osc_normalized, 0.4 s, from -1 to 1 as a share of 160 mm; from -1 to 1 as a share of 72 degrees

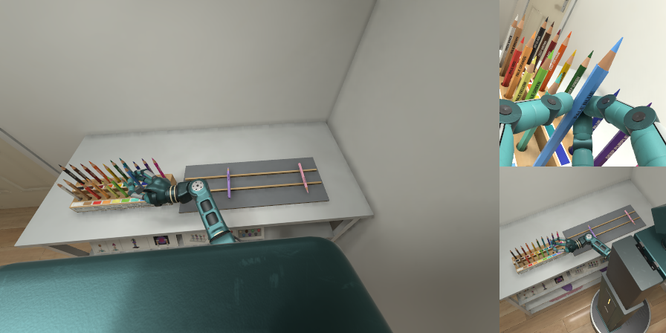R -332 495 163, -82 58 0, 58 82 0, 8, tips 0 -19 151, 8 4 153, -8 5 152. Base. Head 85 52. Camera 37 75 717, 5 61 -79, 100 -9 0

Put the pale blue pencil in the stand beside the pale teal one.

[-0.028, -0.007, -0.062, 0.000, 0.000, 0.000, 1.00, 0.000, 0.000, 0.000, 0.000, 0.000, 0.000, 0.000, 0.000, 0.000, 0.000, 0.000, 0.000, 0.000, 0.000]
